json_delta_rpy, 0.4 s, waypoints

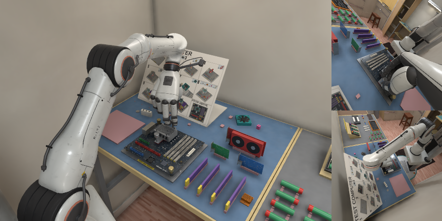R 570 217 76, 0 -1 -100, -81 -59 0, 9, tips 21 51 177, 34 81 178, 9 81 178, -14 58 81, -31 59 73. Base. Camera 65 -424 667, 49 67 -56, 79 -61 -4

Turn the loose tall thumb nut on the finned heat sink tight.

{"arm": {"position": {"x": 0.5, "y": -2.9, "z": -1.5}, "rotation": {"roll": 0.5, "pitch": -0.1, "yaw": -43.1}, "grip": 0.00, "thumb": {"thumb_x": 3.2, "thumb_y": 20.8, "thumb_z": -6.7}, "index": {"index_x": -2.6, "index_y": -7.8, "index_z": -2.8}, "middle": {"middle_x": -0.9, "middle_y": -7.9, "middle_z": -3.6}, "ring": {"ring_x": -0.8, "ring_y": 3.3, "ring_z": -1.5}, "little": {"little_x": 0.1, "little_y": 0.9, "little_z": -0.7}}}
